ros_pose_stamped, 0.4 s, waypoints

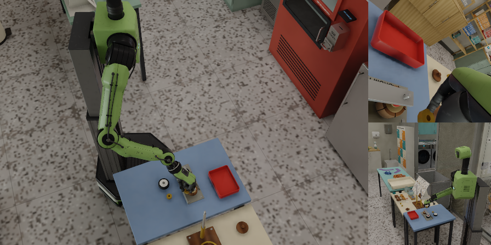R 336 -497 94, -8 -37 -93, 98 -20 0, 10, tips 15 32 124, 15 68 125, 6 45 63, -10 43 56. Base. Camera 302 -1341 1882, 1 57 -82, 100 -2 0
pose: {position: {x: 0.3356, y: -0.4965, z: 0.0940}, orientation: {x: 0.761, y: 0.620, z: -0.148, w: 0.120}}
gripper: {position: 0.0096}
thumb: {thumb_x: 0.0151, thumb_y: 0.0319, thumb_z: 0.1236}
index: {index_x: 0.0154, index_y: 0.0683, index_z: 0.1252}
middle: {middle_x: 0.0063, middle_y: 0.0446, middle_z: 0.0634}
ring: {ring_x: -0.0101, ring_y: 0.0425, ring_z: 0.0558}
base: {forward: 0.0000, left: 0.0000, turn_left: 0.000}

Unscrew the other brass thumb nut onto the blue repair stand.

pose: {position: {x: 0.2845, y: -0.5654, z: 0.0477}, orientation: {x: 0.832, y: 0.533, z: -0.128, w: 0.089}}
gripper: {position: 0.0000}
thumb: {thumb_x: 0.0160, thumb_y: 0.0441, thumb_z: 0.1199}
index: {index_x: 0.0167, index_y: 0.0574, index_z: 0.1226}
middle: {middle_x: 0.0063, middle_y: 0.0441, middle_z: 0.0638}
ring: {ring_x: -0.0100, ring_y: 0.0418, ring_z: 0.0562}
base: {forward: 0.0001, left: 0.0000, turn_left: 0.000}
